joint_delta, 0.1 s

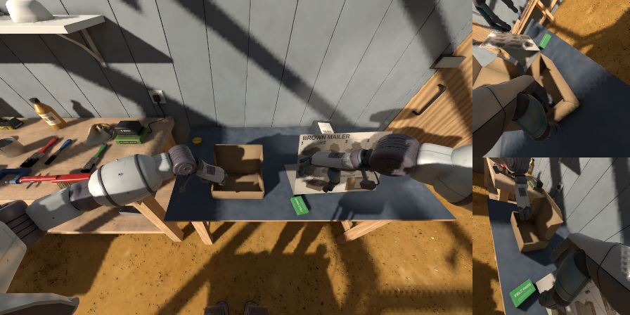R joints 87 86 -93 132 70 -41 11, 479 -301 1004, 0 -1 -100, 76 66 -1, 78, tips 21 9 153, 30 107 155, 6 107 154. L joints 55 50 -66 117 55 -56 -33, 564 113 865, 34 17 -93, -6 99 15, 36, tips 22 -32 153, 31 -94 156, 6 -84 154. Torso joints 541. Base. Head 0 49. Camera 143 0 1517, 66 0 -75, 0 -100 0

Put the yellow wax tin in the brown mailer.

R499499499499500500500499t500500500i500500500m500500500 L514527514531543488490501t500505500i499505499m500496500 B500500500 E501500
